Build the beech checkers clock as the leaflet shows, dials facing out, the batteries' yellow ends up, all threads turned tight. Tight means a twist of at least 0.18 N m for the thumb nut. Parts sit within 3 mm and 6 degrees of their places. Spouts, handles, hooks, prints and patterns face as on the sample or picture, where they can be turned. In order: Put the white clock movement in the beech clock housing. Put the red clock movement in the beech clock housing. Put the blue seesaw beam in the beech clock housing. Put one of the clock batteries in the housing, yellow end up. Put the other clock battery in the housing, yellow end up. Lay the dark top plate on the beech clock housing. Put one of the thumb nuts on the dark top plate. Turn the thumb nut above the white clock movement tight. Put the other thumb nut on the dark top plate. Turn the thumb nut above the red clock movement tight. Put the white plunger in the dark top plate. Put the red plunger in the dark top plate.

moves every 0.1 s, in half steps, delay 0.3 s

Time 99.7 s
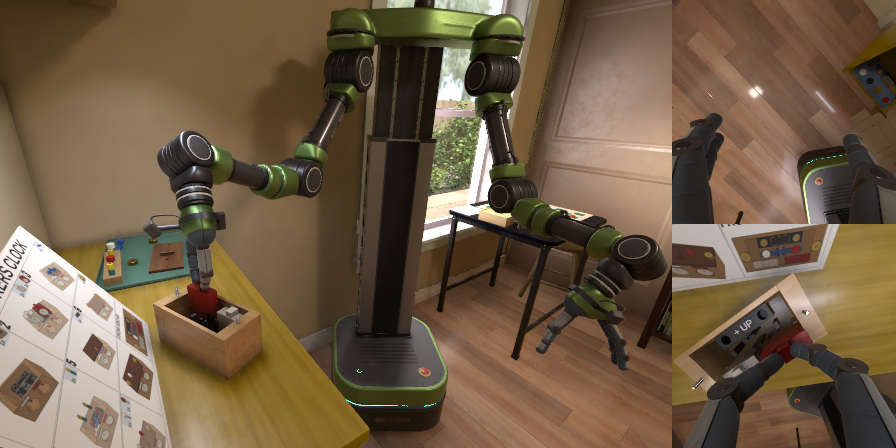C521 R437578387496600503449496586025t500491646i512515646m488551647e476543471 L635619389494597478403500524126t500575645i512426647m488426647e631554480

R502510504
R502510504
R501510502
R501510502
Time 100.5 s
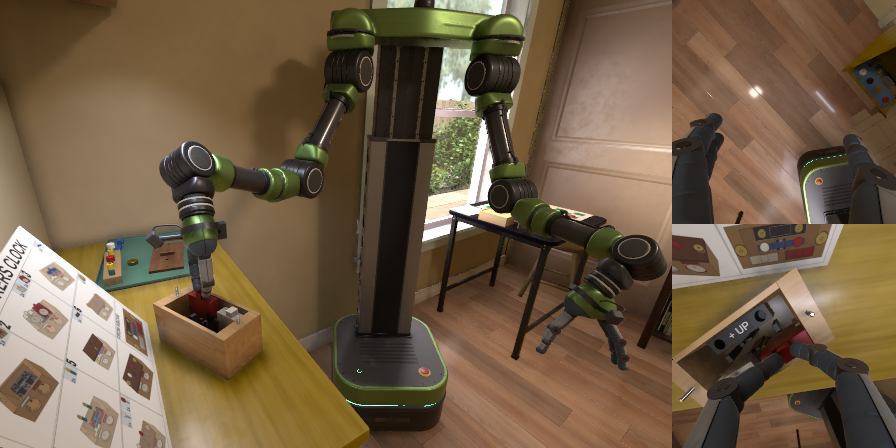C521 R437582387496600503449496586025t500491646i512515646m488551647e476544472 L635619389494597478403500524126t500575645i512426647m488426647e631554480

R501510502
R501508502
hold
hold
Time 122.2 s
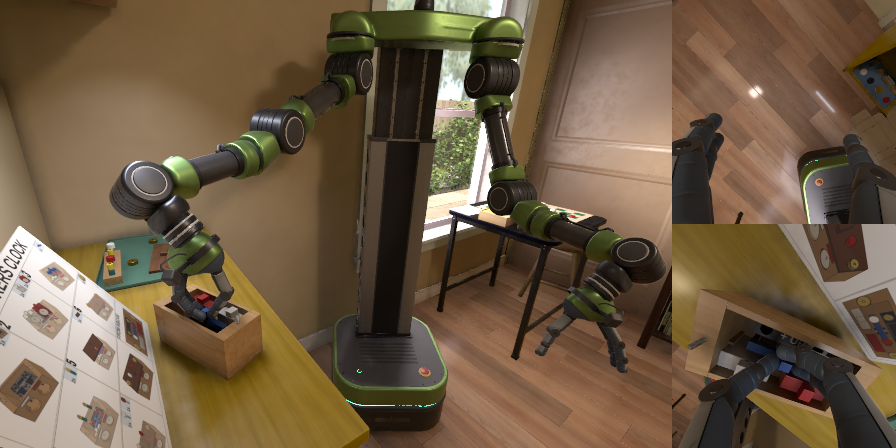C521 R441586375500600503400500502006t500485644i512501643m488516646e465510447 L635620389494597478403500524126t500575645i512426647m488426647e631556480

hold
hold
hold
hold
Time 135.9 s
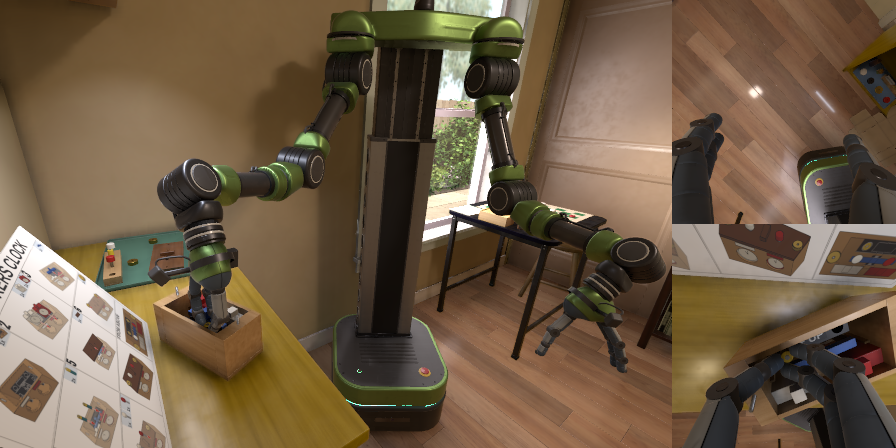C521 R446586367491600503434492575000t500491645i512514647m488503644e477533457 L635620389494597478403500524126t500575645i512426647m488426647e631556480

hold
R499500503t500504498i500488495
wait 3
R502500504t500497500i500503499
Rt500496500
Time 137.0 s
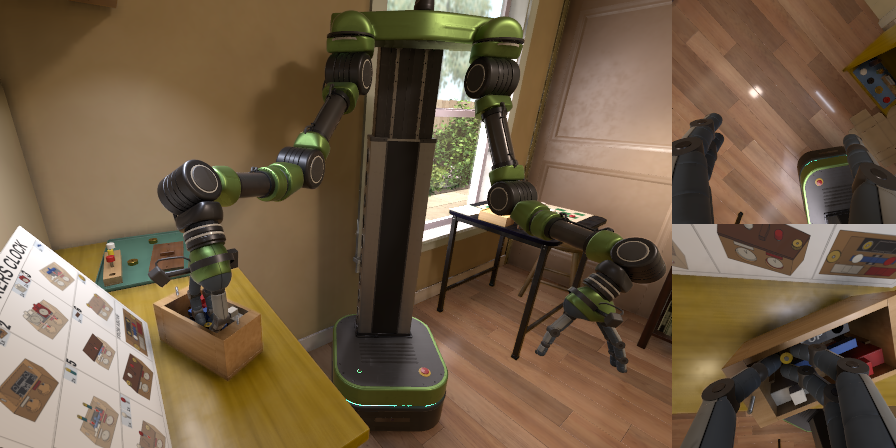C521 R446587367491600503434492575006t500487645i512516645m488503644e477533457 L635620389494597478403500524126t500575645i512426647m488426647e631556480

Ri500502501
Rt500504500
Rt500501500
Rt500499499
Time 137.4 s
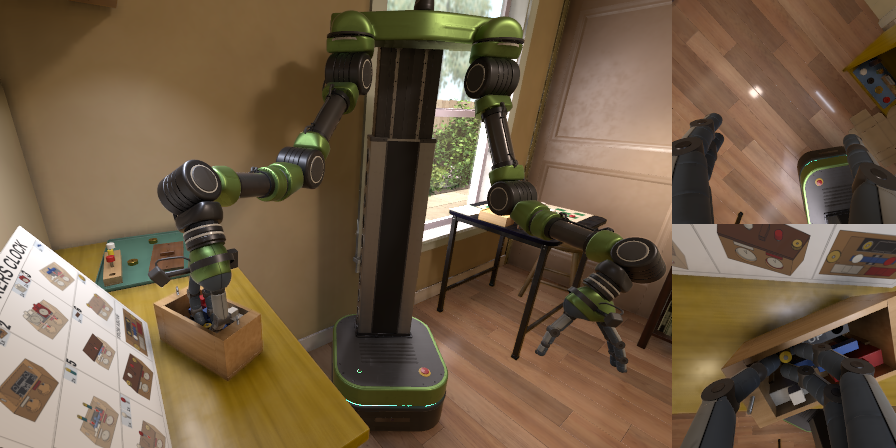C521 R446587367491600503434492575006t500489646i512520646m488503644e477533457 L635620389494597478403500524126t500575645i512426647m488426647e631556480

Rt500498499
hold
Rt500499500
hold
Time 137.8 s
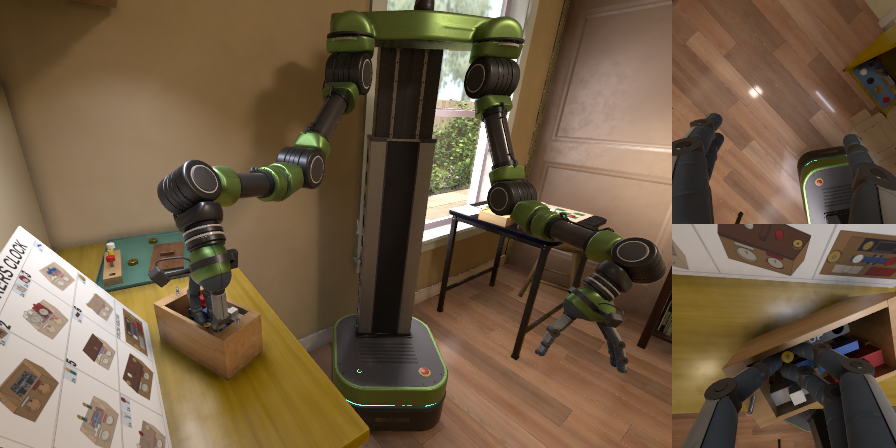C521 R446587367491600503434492575006t500489645i512520646m488503644e477533457 L635620389494597478403500524126t500575645i512426647m488426647e631556480

Rt500500501
R501494502t500493501i500498500m500515503
R501474502t500490500i500501500m500518502
R499450503496502502500t500490500m500516502
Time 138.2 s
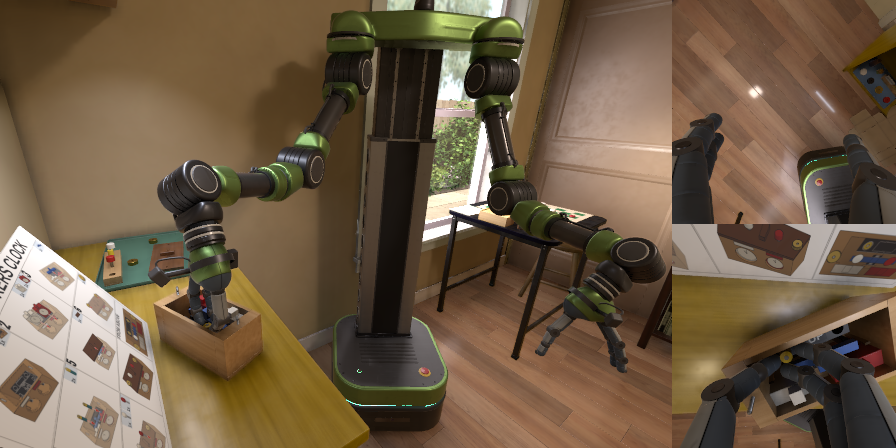C521 R446587367491600503434492575007t500488645i512520646m488503644e477533457 L635620389494597478403500524126t500575645i512426647m488426647e631556480

R492434512486510504500
R479432526477520507500
R451436553469532509500
R422440577467542510500t500501500
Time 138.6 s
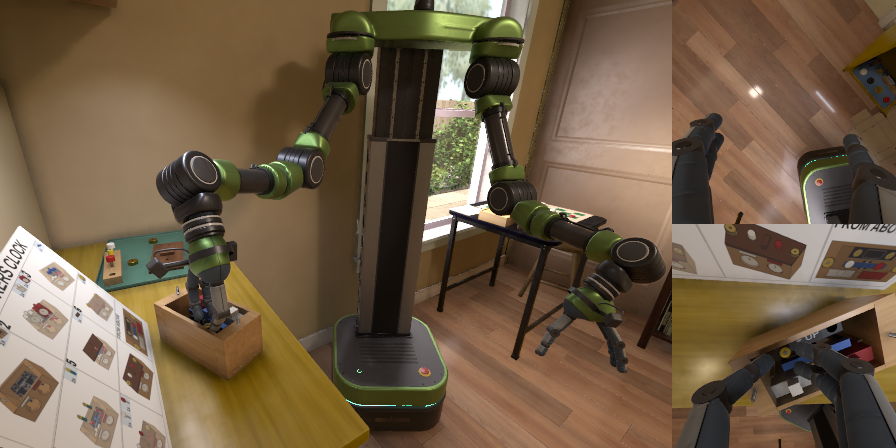C521 R446580367490600500435494576025t500478645i512521646m488520646e478534458 L635620389494597478403500524126t500575645i512426647m488426647e631556480

R400450592470546506500t500501500
R390462599476548504500
R388474599481546501500
R386480600486544502500
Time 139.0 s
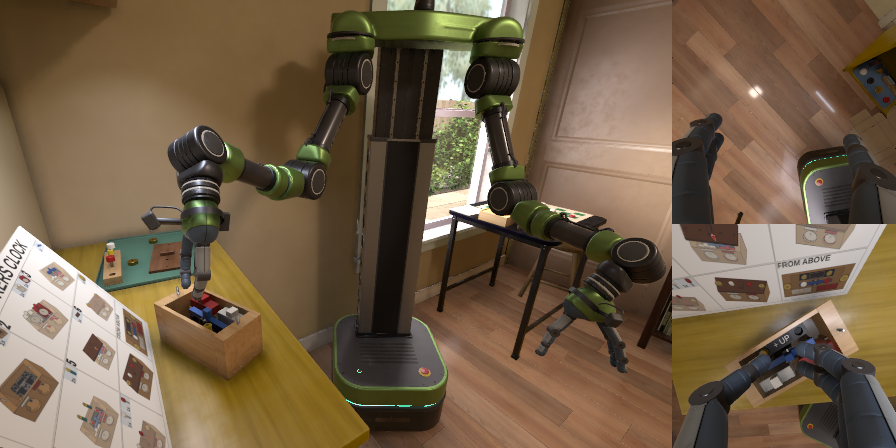C521 R431569380483597483457508590026t500478645i512521646m488521646e478546472 L635620389494597478403500524126t500575645i512426647m488426647e631556480

R386486600489544500500
R386488600491542499500
R386492600493542499500
R386496600495542498500
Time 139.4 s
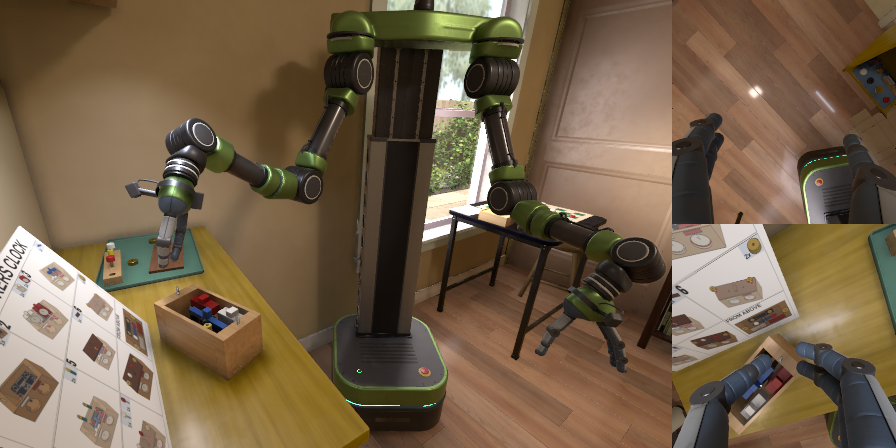C521 R413566395478595480480516597026t500478645i512521646m488521646e474551483 L635620389494597478403500524126t500575645i512426647m488426647e631555480

R386500600496542495500
R386502600496542495500
R385506598497544493500
R385510598499544492500
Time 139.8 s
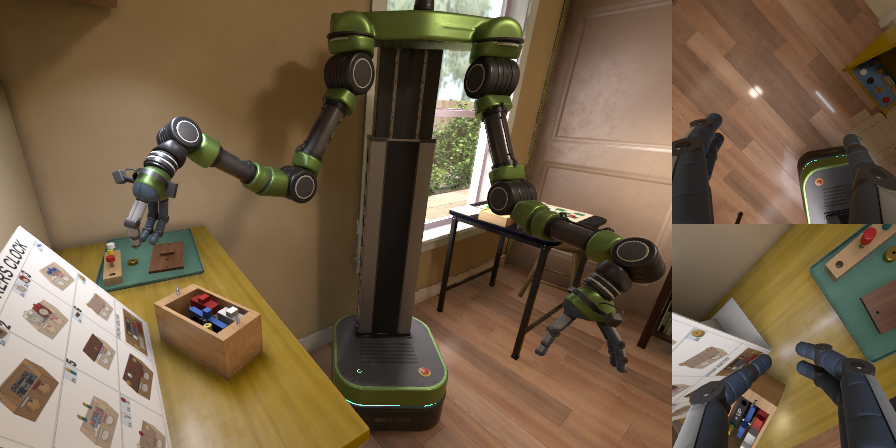C521 R393565413475595482505520598026t500478645i512521646m488521647e469551489 L635620389494597478403500524126t500575645i512426647m488426647e631555480

R385514598500544489500
R387518598503544486500
R388526595506546482500
R393532591506548478500
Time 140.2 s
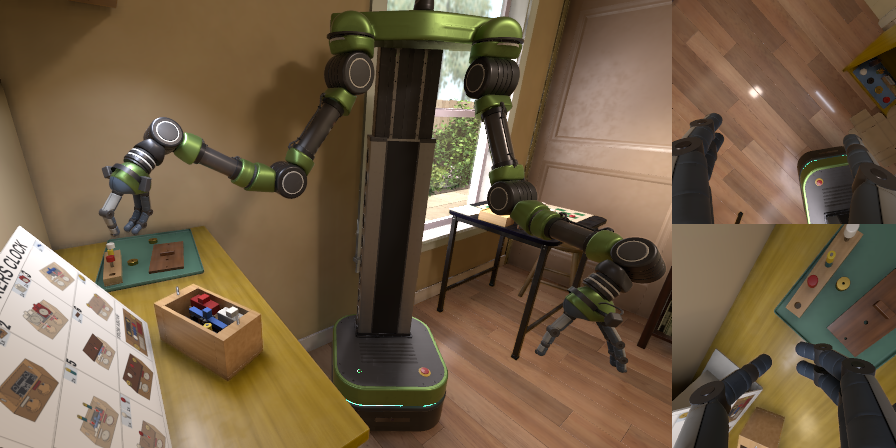C521 R370568432477597488535520592026t500478645i512521646m488521647e461548494 L635620389494597478403500524126t500575645i512426647m488426647e631555480

R409542577509544475500
R428546561511538474500
R455542538510528476500
R478530520507520482500
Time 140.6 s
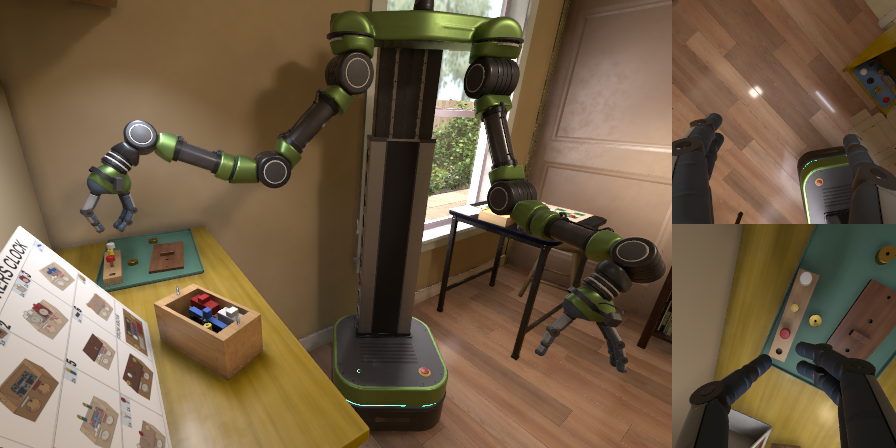C521 R352575447490599497561509579026t500478645i512521646m488521647e448539496 L635620389494597478403500524126t500575645i512426647m488426647e631555480

R495516509504512490500
hold
R503500501
hold
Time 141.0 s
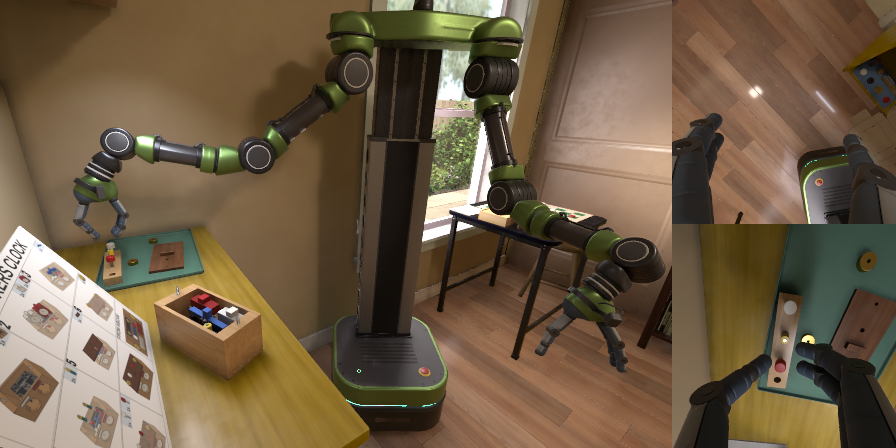C521 R347580451500600502570498572026t500478645i512521646m488521647e440530494 L635620389494597478403500524126t500575645i512426647m488426647e632555480

hold
hold
hold
R503496501
R503494501
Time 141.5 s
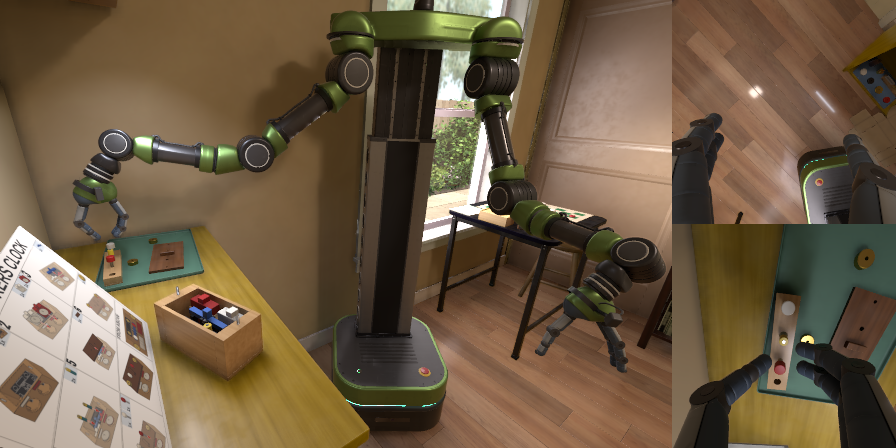C521 R347580450500600502570498571026t500478645i512521646m488521647e440530494 L635620389494597478403500524126t500575645i512426647m488426647e632555480

hold
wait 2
R503514501
R503530503
R503546503
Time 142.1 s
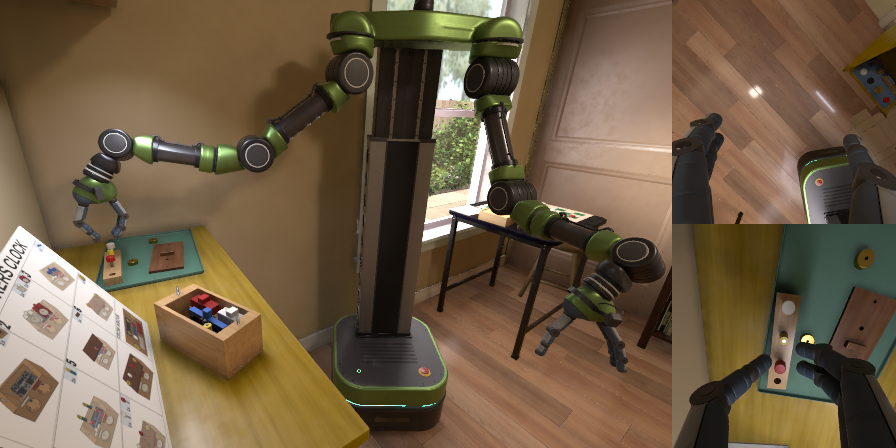C521 R348580450500600502570498571026t500478645i512521646m488521647e440530494 L635620389494597478403500524126t500575645i512426647m488426647e632555480

R502550504
R501546502
R503534501500500500500
R503518501
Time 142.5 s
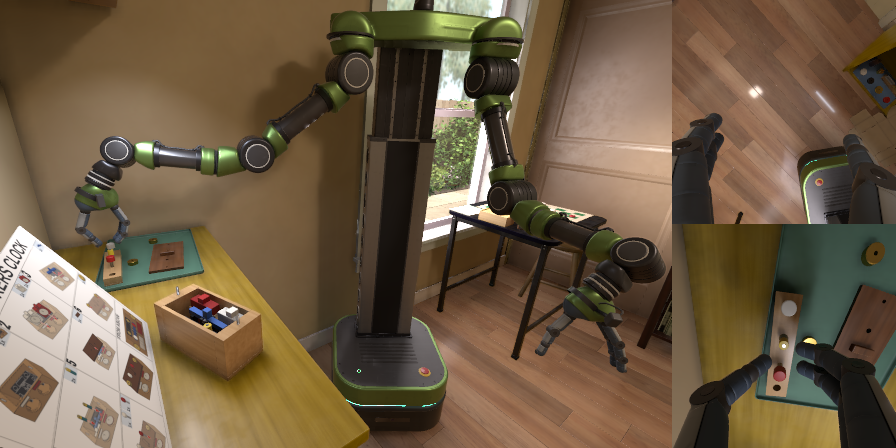C521 R348588450501600502570498571026t500478645i512521646m488521646e440531494 L635620389494597478403500524126t500575645i512426647m488426647e632555480

hold
hold
hold
Rt500505500i500495500m500495500
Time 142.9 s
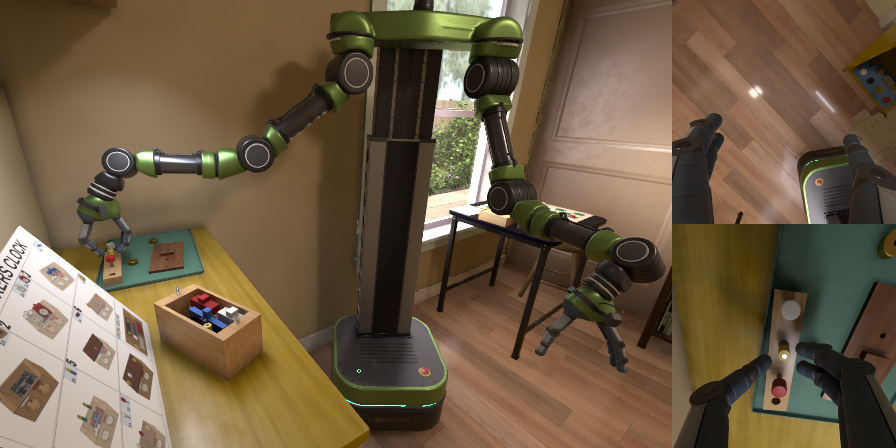C521 R348592450501600502570498571026t500478645i512521646m488521647e440530494 L635620389494597478403500524126t500575645i512426647m488426647e632555480

hold
Rt500505500m500495500
Rt500505500i500495500m500495500
Rt500505500i500495500m500495500
Rt500505500i500495500m500495500
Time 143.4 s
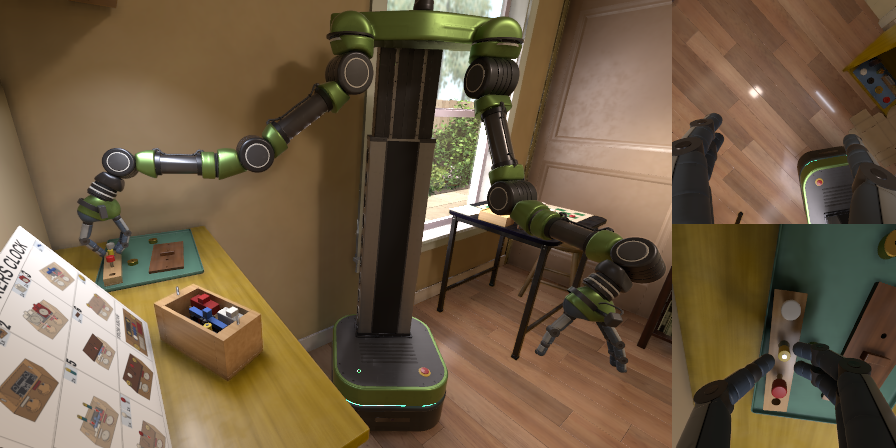C521 R348592450501600502570498571016t500483645i512516646m488516647e440530494 L635620389494597478403500524126t500575645i512426647m488426647e632555480

Rt500505500i500495500m500495500
Rt500499500i500499500m500495500
Rt500499500m500495500
Rm500495500
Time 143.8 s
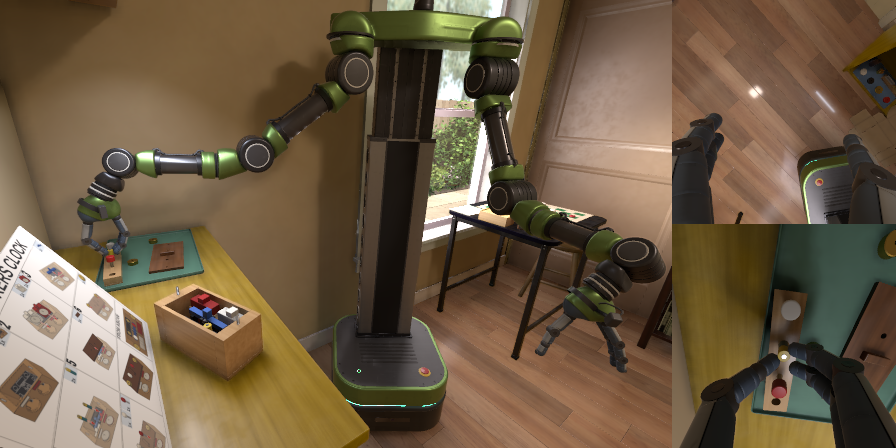C521 R348592450501600502570498571007t500488646i512513647m488510647e440530494 L635620389494597478403500524126t500575645i512426647m488426647e632555480

Rt500504499i500497499m500499499
Rt500508497i500495498m500498498
Rt500510496i500492497m500496497
hold
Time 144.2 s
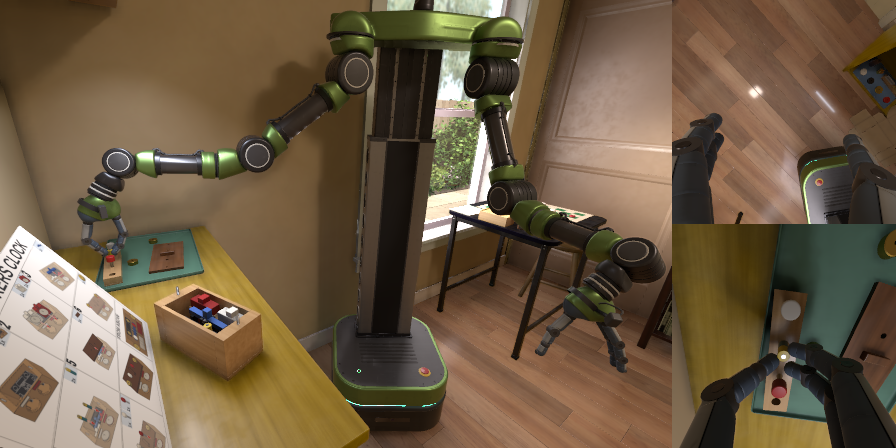C521 R348592450501600502570498571006t500487646i512513647m488506647e440530494 L635620389494597478403500524126t500575645i512426647m488426647e632555480

Ri500491497
Rt500506498m500499500
hold
hold
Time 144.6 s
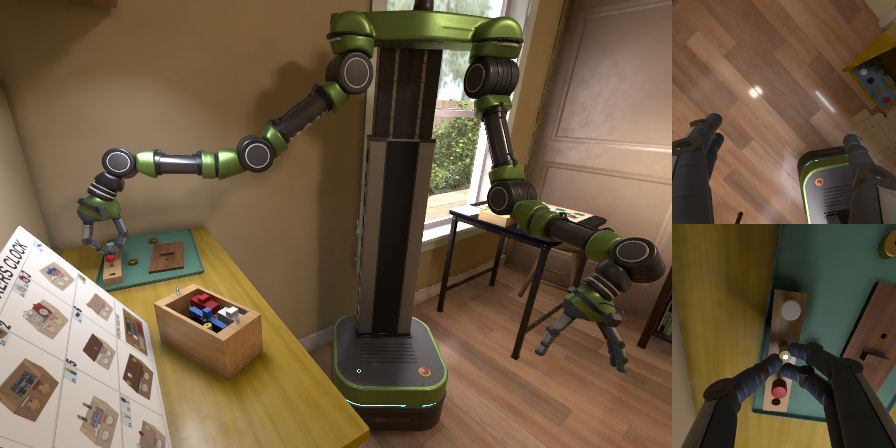C521 R348592450501600502570498571000t500490644i512513647m488502644e440530494 L635620389494597478403500524126t500575645i512426647m488426647e632555480

R503474501
R503450501499498503500
R511432495496490510500
R524428485491480521500
R554426462488466529500i500490496
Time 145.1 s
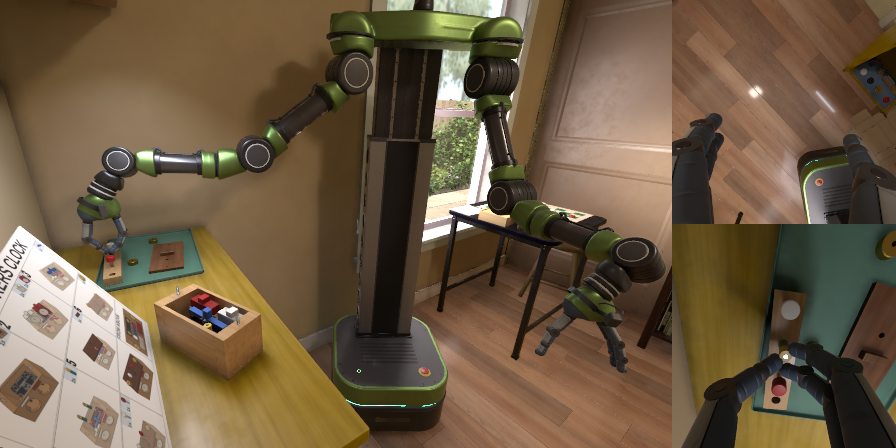C521 R348589450500600502570498571001t500490645i512513647m488502644e440531494 L635620389494597478403500524126t500575645i512426647m488426647e632555480

R579424441487454531500
R600432423490448528500
R607442414494448522500
R611454408496450517500
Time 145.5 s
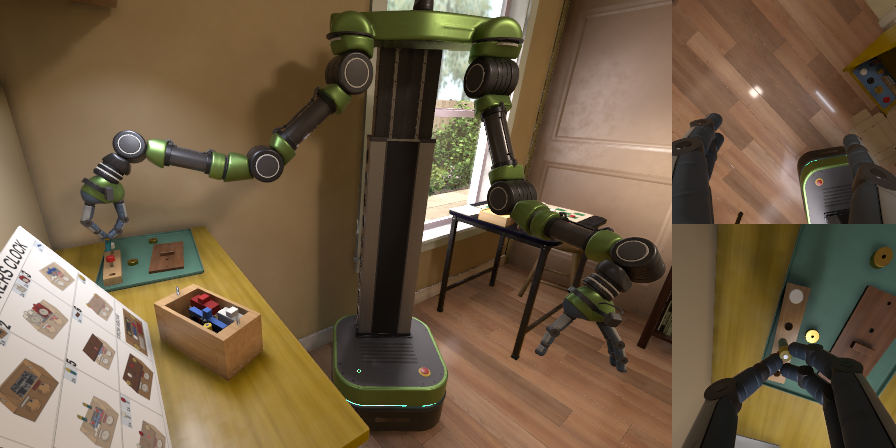C521 R354576444485599495556512582000t500490645i512513647m488502644e450541496 L635620389494597478403500524126t500575645i512426647m488426647e632555480

R610462406499450513500
R612468405500450511500
R612470405501450508500
R614474404502450506500
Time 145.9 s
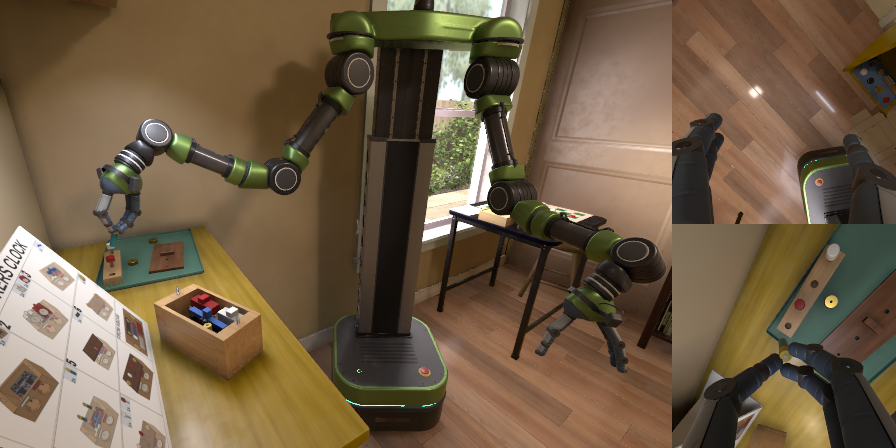C521 R375566426476596485522520595000t500490645i512513647m488502644e460548493 L635620389494597478403500524126t500575645i512426647m488426647e631555480

R614478404505452502500
R614484404507452501500
R613488402509450501500
R613494402510450498500
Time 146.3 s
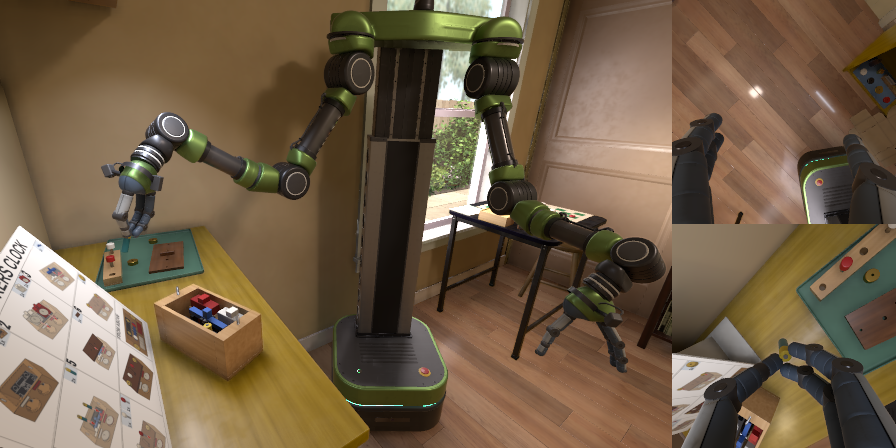C521 R395562409478596481492518598000t500490645i512513647m488502644e466549488 L635620389494597478403500524126t500575645i512426647m488426647e631555480

R613500402514448496500
R609510404517448493500
R605518408522446491500
R587530422526452489500
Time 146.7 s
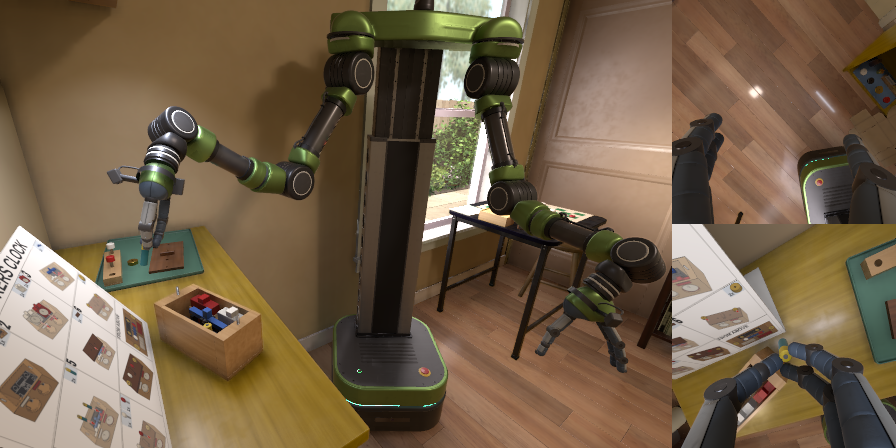C521 R413562393483597481466512593000t500490645i512513647m488502644e469546478 L635620389494597478403500524126t500575645i512426647m488426647e631555480

R567536442527458486500
R540536466523470488500
R521528483519482490500
R509516496510490493500
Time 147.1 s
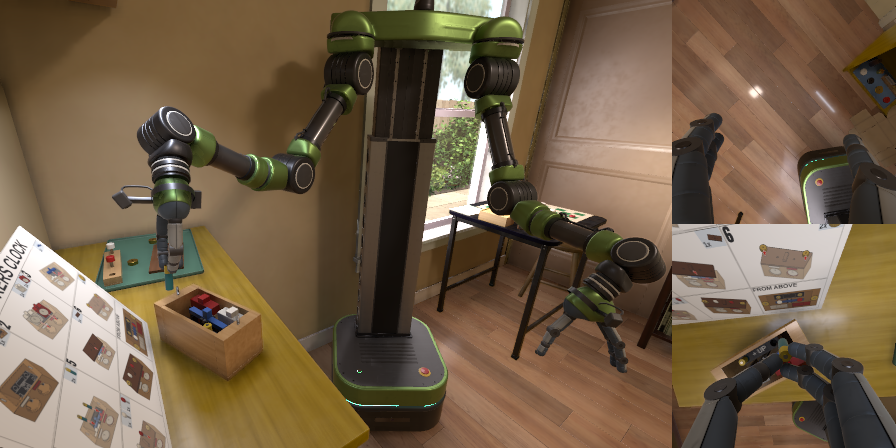C521 R429567379493599493441502580000t500490645i512513647m488502644e469537465 L635620389494597478403500524126t500575645i512426647m488426647e631555480

R504506500
Ri500489496
hold
hold
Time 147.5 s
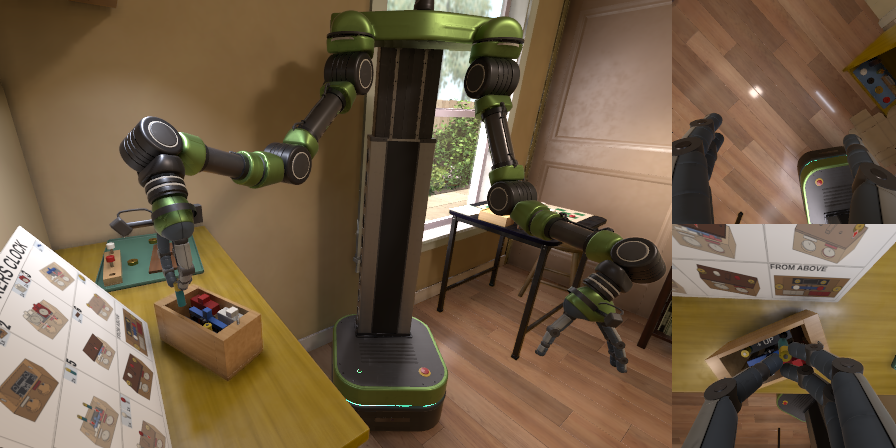C521 R431571377498600501434498575000t500490645i512513647m488502644e468531460 L635620389494597478403500524126t500575645i512426647m488426647e631556480

R501500502499500503500
R503504503499500509500
R505506502499500513500
R505508502500500515500
R505508502499500513500
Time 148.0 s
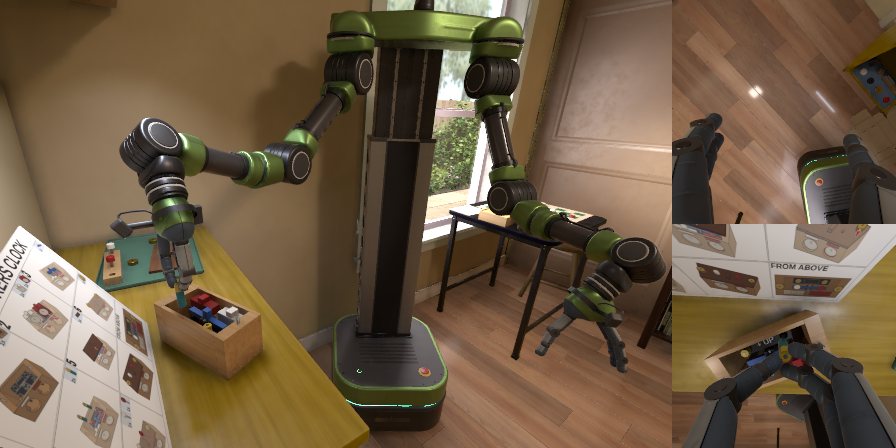C521 R431572377496600500434497575000t500490645i512513647m488502644e468532461 L635620389494597478403500524126t500575645i512426647m488426647e631556480

R503510503
R503512503
R501512502
R501510502
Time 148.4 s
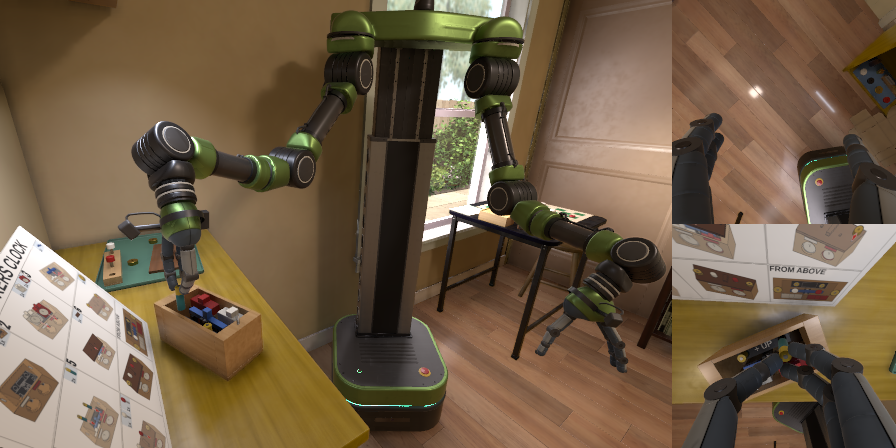C521 R432574377489599500434492575000t500490645i512513647m488502644e471535462 L635620389494597478403500524126t500575645i512426647m488426647e631556480

R501510502
R501510502
R501510502
R503510501
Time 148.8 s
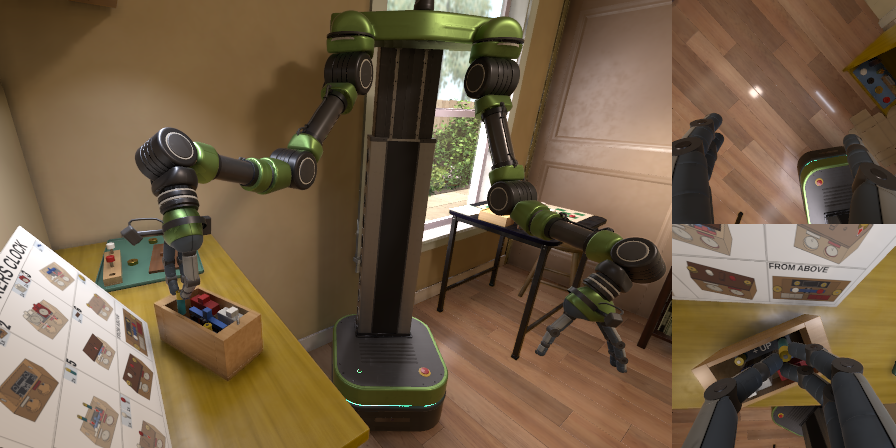C521 R432576377489599500434492575000t500490645i512513647m488502644e472535462 L635620389494597478403500524126t500575645i512426647m488426647e631556480

R503510503
R503510503
R502510504
R501510502
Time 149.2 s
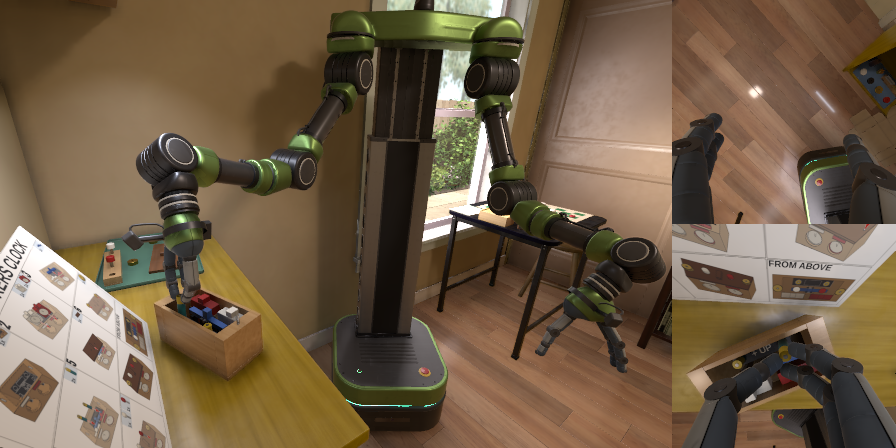C521 R432578377489599500434492575000t500490645i512513647m488502644e472535462 L635620389494597478403500524126t500575645i512426647m488426647e631556480

R501510502
R501510502
R502498504t500505499i500488495
hold
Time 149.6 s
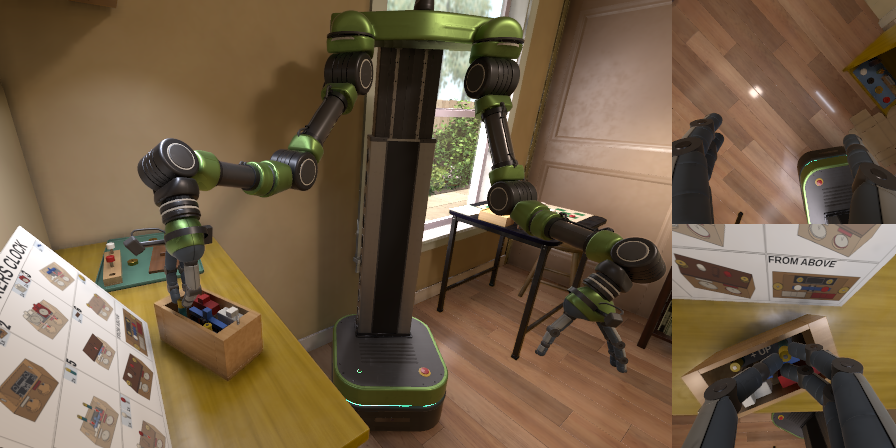C521 R432580377488599500434492575000t500490645i512513647m488502644e472536463 L635620389494597478403500524126t500575645i512426647m488426647e631556480

hold
hold
R501498502
hold
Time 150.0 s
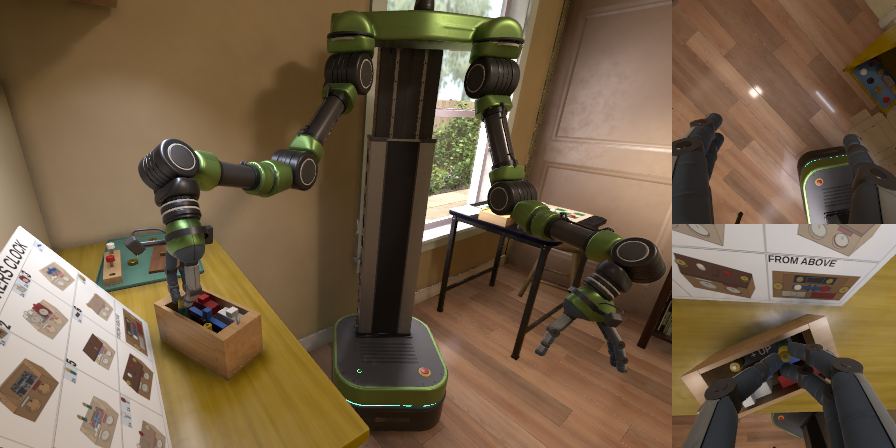C521 R432580377488599500434492575000t500490645i512512647m488502644e472536463 L635620389494597478403500524126t500575645i512426647m488426647e631555480

hold
R501496502
R501494502
R502494504
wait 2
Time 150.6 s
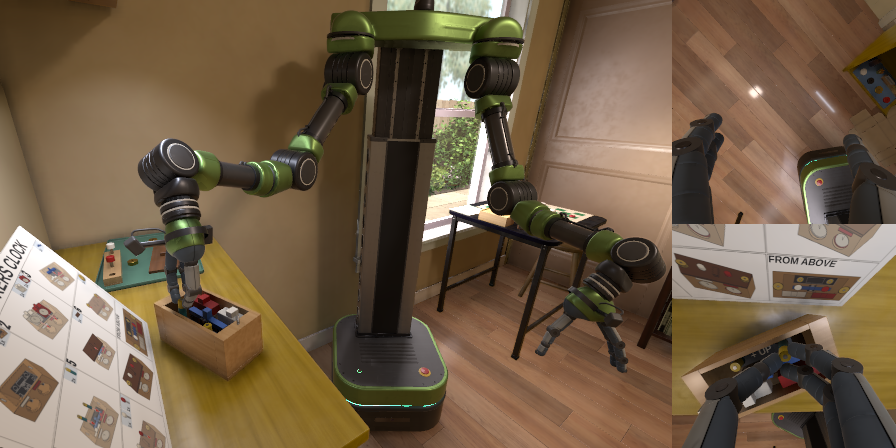C521 R432580377489599500434492575001t500490646i512512647m488502644e472536463 L635620389494597478403500524126t500575645i512426647m488426647e631556480

hold
hold
R501504502
R501508502
R501510502
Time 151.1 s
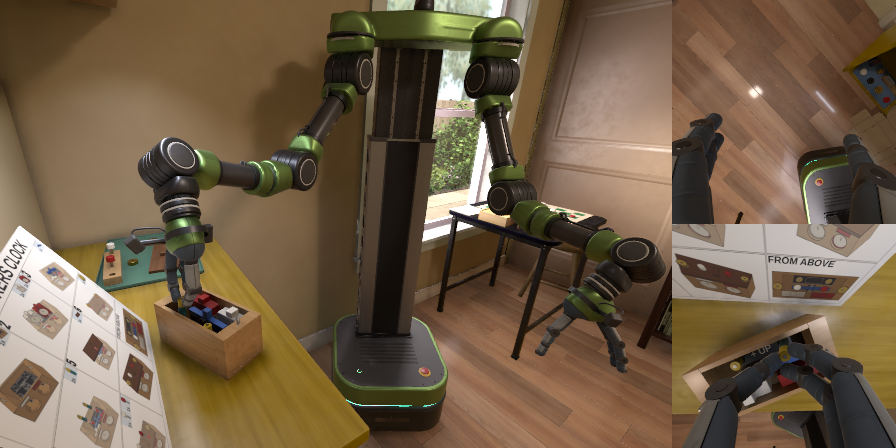C521 R432579377489599500434492575001t500489646i512512647m488502644e472536463 L635620389494597478403500524126t500575645i512426647m488426647e631556480

R501498502
R502496504
hold
R501498502
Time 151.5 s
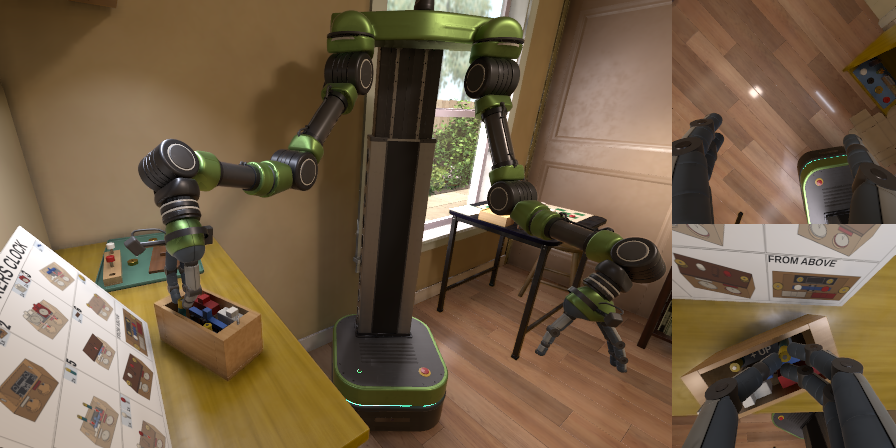C521 R432580377488599500434492575001t500489646i512512646m488502644e472536463 L635620389494597478403500524126t500575645i512426647m488426647e631555480

hold
hold
R502496504
R501494502t500507497i500490496
R500494500
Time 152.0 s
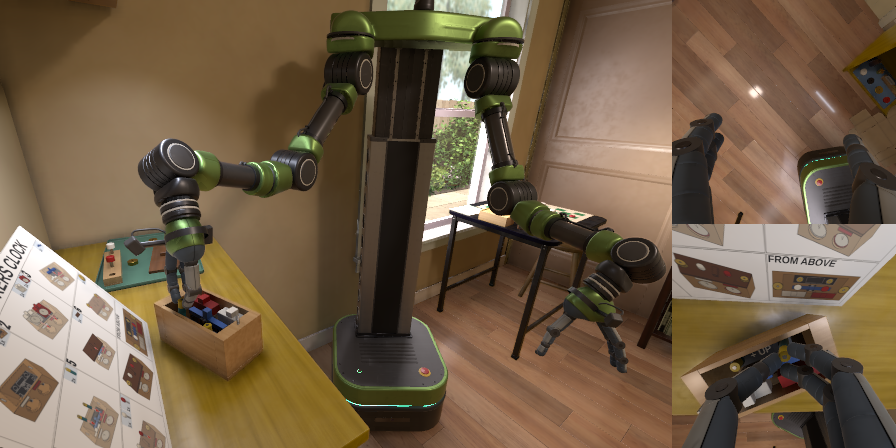C521 R432580377489599500434492575001t500489646i512512646m488502644e472536463 L635620389494597478403500524126t500575645i512426647m488426647e631556480

hold
R500496500
hold
hold
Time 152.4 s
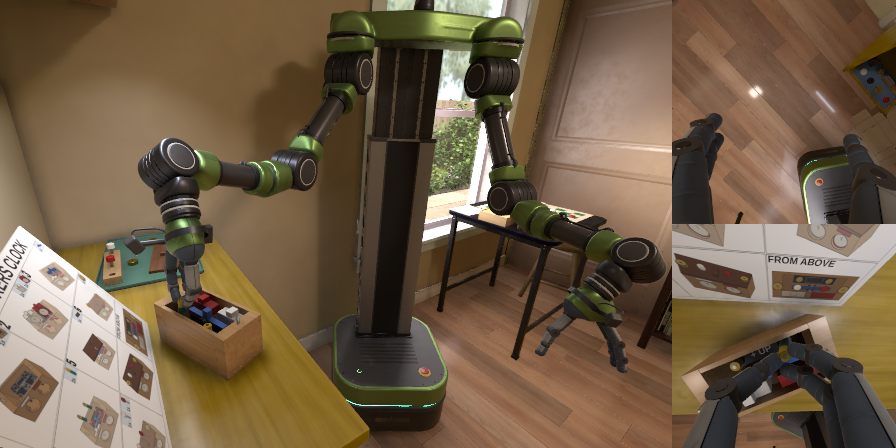C521 R432579377489599500434492575001t500490646i512512646m488502644e472536463 L635620389494597478403500524126t500575645i512426647m488426647e631556480

hold
R501500502
R501504502
R501508502
R502510504
R501498502
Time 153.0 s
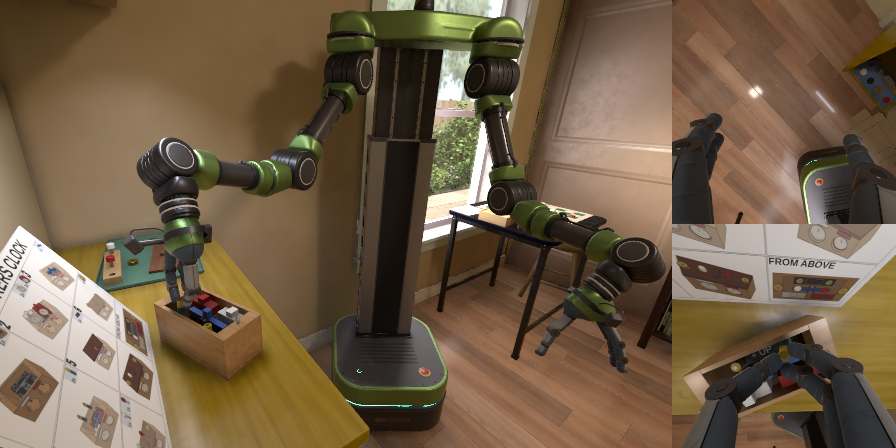C521 R432580376489599500434492575001t500490646i512512646m488502644e472536462 L635620389494597478403500524126t500575645i512426647m488426647e631556480

hold
hold
R501498502
hold
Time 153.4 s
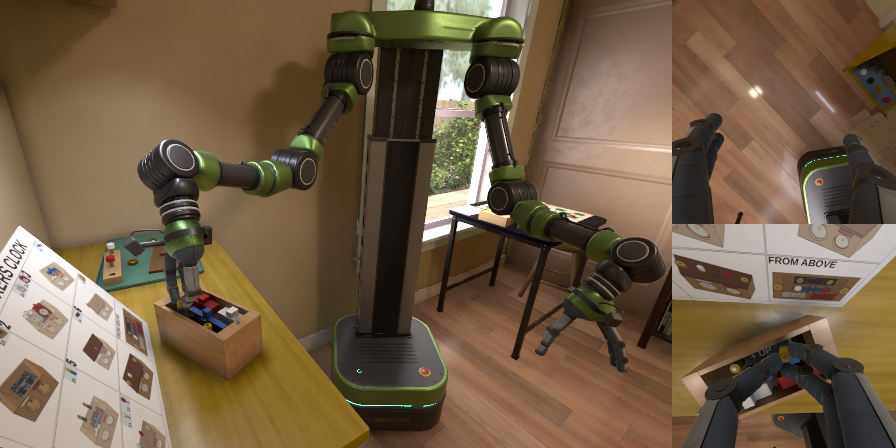C521 R432580376488599500434492575000t500490645i512513646m488502644e472535462 L635620389494597478403500524126t500575645i512426647m488426647e631555480

hold
R502496504
R502494504
R503494503
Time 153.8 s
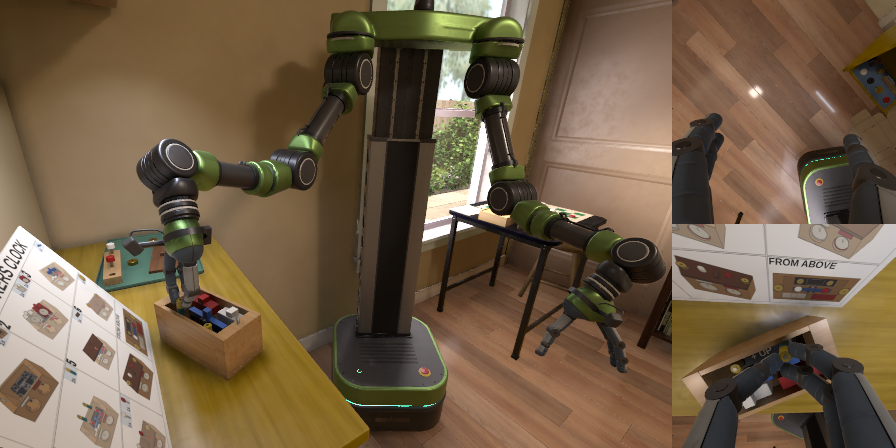C521 R432580376489599500434492575000t500490645i512513646m488502644e472535462 L635620389494597478403500524126t500575645i512426647m488426647e631556480

R504494505
hold
hold
hold
